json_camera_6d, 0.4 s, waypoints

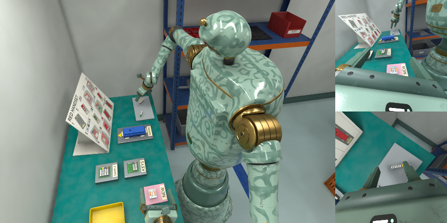R -187 -99 1410, -44 49 75, 49 -57 66, 64. L -48 325 837, -24 -53 81, 91 17 38, 110. Base. Camera 1748, 2 -74 -67
{"right": {"position": [-0.187, -0.099, 1.410], "rotation": [-0.752, -0.659, -0.015, 0.488, -0.571, 0.660], "gripper": 0.064}, "left": {"position": [-0.048, 0.325, 0.837], "rotation": [0.338, -0.831, -0.442, 0.911, 0.170, 0.376], "gripper": 0.110}, "base": [0.000, 0.000, 0.000]}

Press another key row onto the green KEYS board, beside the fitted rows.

{"right": {"position": [-0.187, -0.100, 1.432], "rotation": [-0.750, -0.661, -0.014, 0.493, -0.573, 0.655], "gripper": 0.064}, "left": {"position": [-0.048, 0.325, 0.837], "rotation": [0.338, -0.831, -0.442, 0.911, 0.171, 0.376], "gripper": 0.110}, "base": [0.000, 0.000, 0.000]}
